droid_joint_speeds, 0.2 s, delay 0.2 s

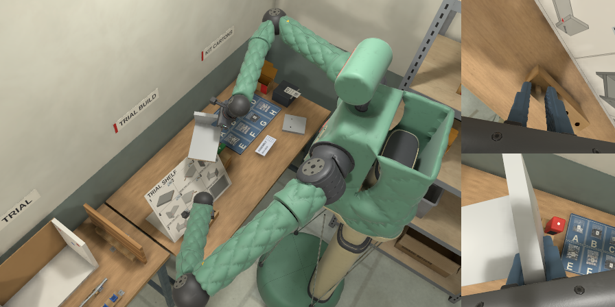R joints 88 29 -98 132 -130 95 80, 609 11 1228, 55 -5 -83, 32 -91 26, 16. L joints 54 64 -99 122 -128 66 98, 490 316 883, 0 0 -100, 50 -86 0, 20. Torso joints 934. Base. Camera 39 1030 2596, 25 -53 -81, -88 -47 4

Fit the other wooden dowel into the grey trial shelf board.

[0.00, 0.00, 0.00, 0.00, 0.00, 0.00, 0.00, 1.00, 0.00, 0.00, 0.00, 0.01, -0.02, 0.00, 0.01, 1.00, 0.000, 0.000, 0.000, 0.00]
